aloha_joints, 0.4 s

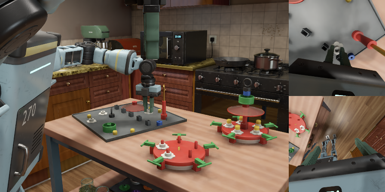R joints 140 45 -89 91 118 -115 52, 422 -266 425, 0 0 -100, 0 -100 0, 110. L joints 105 75 -103 91 90 -78 -101, 441 514 64, 0 0 -100, 89 -45 0, 19. Torso joints 489. Base. Camera 399 -795 473, 2 97 -25, 100 -2 -2
[1.841, 1.308, -1.792, 1.582, 1.570, -1.368, -1.768, 0.17, 2.450, 0.782, -1.552, 1.582, 2.059, -2.010, 0.914, 1.00, 0.489, 0.000, 0.000, 0.000]

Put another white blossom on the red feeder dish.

[1.897, 1.139, -1.832, 1.664, 1.585, -1.381, -1.387, 0.16, 2.451, 0.781, -1.552, 1.581, 2.059, -2.010, 0.914, 1.00, 0.489, 0.000, 0.000, 0.000]
